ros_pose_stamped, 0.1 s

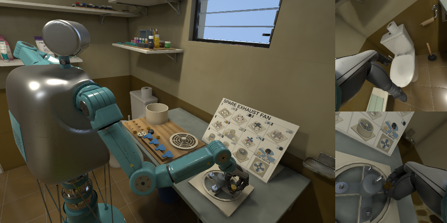R 394 -650 47, 0 0 -100, 72 -70 0, 17, tips 14 31 124, 24 63 125, 6 62 124. L 365 446 157, 0 0 -100, -91 -42 0, 96, tips 15 12 123, 21 -106 124, 4 -106 125. Base. Camera -194 -767 627, 69 59 -42, 66 -75 4
right_pose: {position: {x: 0.3935, y: -0.6500, z: 0.0473}, orientation: {x: -0.921, y: -0.389, z: 0.000, w: 0.002}}
right_gripper: {position: 0.0166}
right_thumb: {thumb_x: 0.0139, thumb_y: 0.0307, thumb_z: 0.1235}
right_index: {index_x: 0.0238, index_y: 0.0629, index_z: 0.1249}
right_middle: {middle_x: 0.0065, middle_y: 0.0616, middle_z: 0.1244}
left_pose: {position: {x: 0.3652, y: 0.4462, z: 0.1568}, orientation: {x: 0.844, y: -0.537, z: 0.001, w: 0.000}}
left_gripper: {position: 0.0960}
left_thumb: {thumb_x: 0.0152, thumb_y: 0.0119, thumb_z: 0.1231}
left_index: {index_x: 0.0212, index_y: -0.1056, index_z: 0.1243}
left_middle: {middle_x: 0.0041, middle_y: -0.1062, middle_z: 0.1253}
base: {forward: 0.0000, left: 0.0000, turn_left: 0.000}

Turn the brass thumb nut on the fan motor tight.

right_pose: {position: {x: 0.3951, y: -0.6499, z: 0.0472}, orientation: {x: -0.984, y: -0.176, z: -0.001, w: 0.002}}
right_gripper: {position: 0.0140}
right_thumb: {thumb_x: 0.0128, thumb_y: 0.0307, thumb_z: 0.1235}
right_index: {index_x: 0.0228, index_y: 0.0629, index_z: 0.1249}
right_middle: {middle_x: 0.0065, middle_y: 0.0616, middle_z: 0.1234}
left_pose: {position: {x: 0.3655, y: 0.4462, z: 0.1567}, orientation: {x: 0.844, y: -0.537, z: 0.001, w: 0.001}}
